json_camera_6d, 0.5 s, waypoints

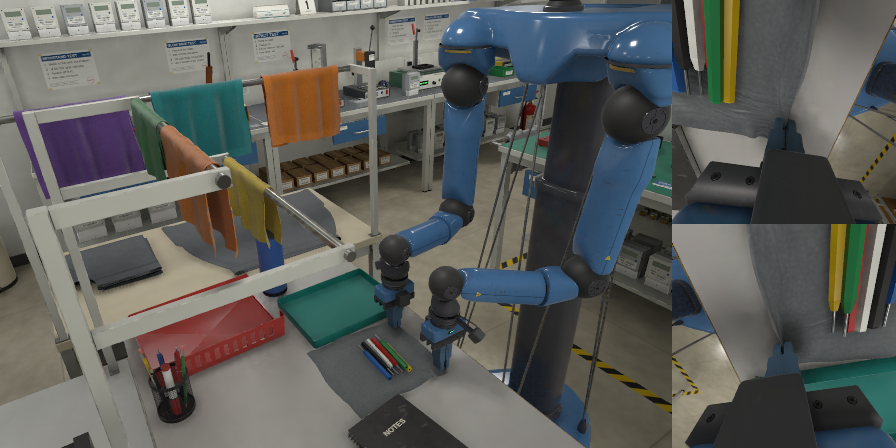R 156 262 1298, 5 89 45, -86 27 -43, 2. L 250 328 1155, 5 89 45, 86 -27 44, 6. Base. Camera 834, -5 -89 -45
{"right": {"position": [0.156, 0.262, 1.298], "rotation": [0.509, 0.366, -0.779, -0.859, 0.270, -0.434], "gripper": 0.002}, "left": {"position": [0.250, 0.328, 1.155], "rotation": [-0.508, -0.364, 0.781, 0.860, -0.266, 0.436], "gripper": 0.006}, "base": [0.000, 0.000, 0.000]}

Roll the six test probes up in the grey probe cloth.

{"right": {"position": [0.154, 0.264, 1.298], "rotation": [0.509, 0.365, -0.780, -0.859, 0.274, -0.433], "gripper": 0.005}, "left": {"position": [0.247, 0.330, 1.154], "rotation": [-0.508, -0.366, 0.780, 0.860, -0.267, 0.435], "gripper": 0.007}, "base": [0.000, 0.000, 0.000]}
